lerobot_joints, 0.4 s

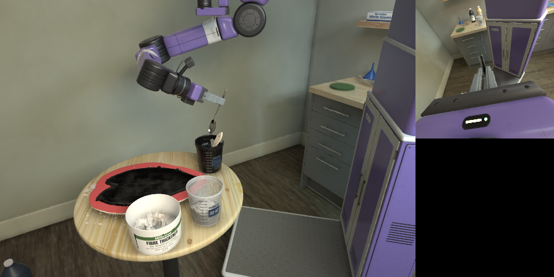R joints -7 75 -96 111 134 -104 -98, 375 237 252, -62 -62 -47, -71 71 0, 9. Torso joints 463. Camera 158 1160 577, 25 -86 -44, -97 -26 -3
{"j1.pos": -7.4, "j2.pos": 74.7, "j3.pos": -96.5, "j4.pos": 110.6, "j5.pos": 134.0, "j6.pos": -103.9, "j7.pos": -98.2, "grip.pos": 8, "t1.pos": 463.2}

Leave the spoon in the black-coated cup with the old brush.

{"j1.pos": -8.3, "j2.pos": 73.9, "j3.pos": -102.0, "j4.pos": 106.7, "j5.pos": 131.8, "j6.pos": -102.2, "j7.pos": -103.9, "grip.pos": 0, "t1.pos": 463.1}
